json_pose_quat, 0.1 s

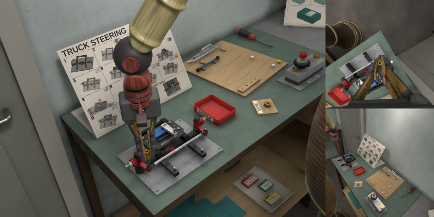R 377 492 999, -1 -1 -100, 42 91 -1, 11. Base. Camera -200 773 1621, 68 -40 -61, -55 -83 -7
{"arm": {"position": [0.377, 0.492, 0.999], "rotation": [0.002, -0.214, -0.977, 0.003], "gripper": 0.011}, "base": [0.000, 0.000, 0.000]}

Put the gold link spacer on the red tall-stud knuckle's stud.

{"arm": {"position": [0.376, 0.492, 0.993], "gripper": 0.009}}
